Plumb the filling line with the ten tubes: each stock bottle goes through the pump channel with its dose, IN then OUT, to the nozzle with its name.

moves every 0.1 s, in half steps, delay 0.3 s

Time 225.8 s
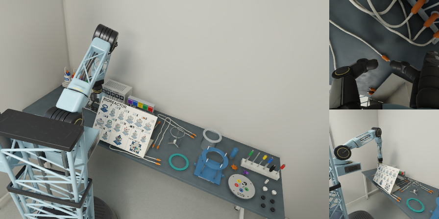C538 R420788584507600501597493521028t500473658i530615665m500525660r470625657e440616534

R500528500i500505496e484518513
R500520500t500504500i500506494m500496500
R498514498t500505500m500495500
R502508498m500495500
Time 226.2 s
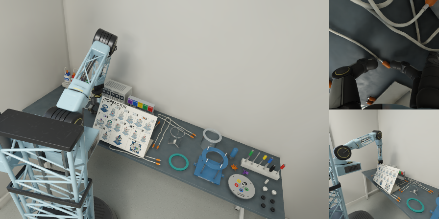C538 R419797584507600501598493521028t500473658i530619662m500525660r470625657e439624538

Rt500503500m500495500
Rt500502501m500495500
R502504500t500502501m500495500
Rt500503501m500495500
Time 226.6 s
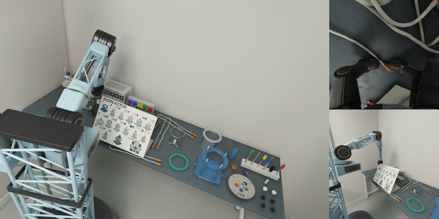C538 R419799584507600501598493521020t500477657i530619662m500520660r470625657e437626540

Rt500503501m500495500
Rt500504501m500495500
Rm500499500
Rt500504500
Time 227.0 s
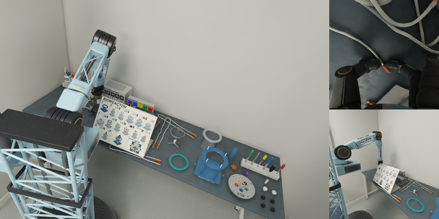C538 R419799584506600501598493521012t500479657i530619662m500515660r470625657e437626540

Rt500504500
Rt500504500
Rt500504501
Rt500504501
